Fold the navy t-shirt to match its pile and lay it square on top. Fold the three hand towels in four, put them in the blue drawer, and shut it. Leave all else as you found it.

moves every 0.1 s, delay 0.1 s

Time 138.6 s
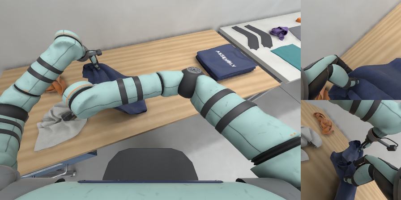C559 R454599308498600509466491594003t514530605i521546604m503544608e536564300 L437599359510600502531498405004t513476605i514459605m503459605e396577279 E500553

R502481506496500510500 L501480506497499511500
R502481507496500511500 L501480505497499511500
R502481506495499511500 L501480505497499511500
R502482506495500510500 L501480506497499511500
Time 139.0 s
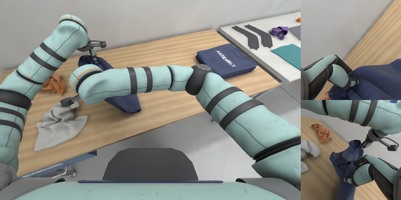C559 R454591311482598502467492594003t514530605i521546604m503544608e542564302 L436591361493600497533499406004t513476605i514459605m503459606e400571287 E500553

R502482506495500510500 L502480506497499511500
R502481506495500511500 L501480506497500511500
R502481506495500512500 L501481506496500511500
R502482506495499512500e515499504 L502481505496500511500
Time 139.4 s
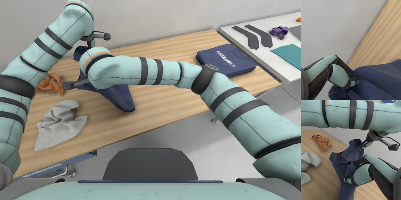C559 R453583314467594494468494595003t514530605i521546604m503544608e547565303 L435584364477597491534500406004t513476605i514459605m503459606e406564293 E500553

R502482506495499512500e516493505 L502480505497500511500
R502481506495500512500e514497503 L502480505497500511500
R502481506495500512500 L502481505496500511500
R502482506495499512500 L502482505496500511500
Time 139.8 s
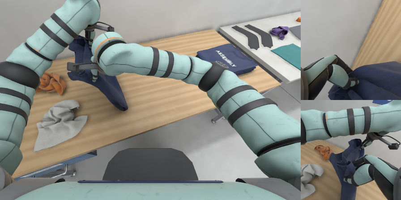C559 R453576317450586487468496595002t514530605i521546604m503544608e553564304 L435575367461591486534500406004t513476605i514459605m503459606e413557299 E500553

R502486505496499509500 L501484504498500509500
R501490503498500507500 L502489502499501506500
R501493500 L501493500499501504500
L501496498
